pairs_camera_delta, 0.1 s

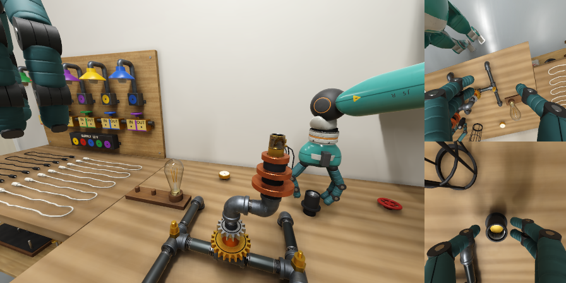R 266 143 428, 0 96 27, 96 7 -26, 51, tips 0 -35 146, 12 34 147, -12 34 147. L -163 -28 137, 0 96 28, -81 -16 57, 72, tips 0 45 145, 12 -44 146, -12 -44 146. Base. Head -4 16. Camera 311, 0 -96 -28

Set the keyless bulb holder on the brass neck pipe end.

R: position x=+0 y=+0 z=+0 grip=-6 thumb thumb_x=+0 thumb_y=+4 thumb_z=+0 index index_x=+0 index_y=-5 index_z=+0 middle middle_x=+0 middle_y=-4 middle_z=+0 | L: position x=+0 y=+0 z=+0 thumb thumb_x=+0 thumb_y=+0 thumb_z=+0 index index_x=+0 index_y=+0 index_z=+0 middle middle_x=+0 middle_y=+0 middle_z=+0 | base forward=+0 left=+0 turn_left=+0.0
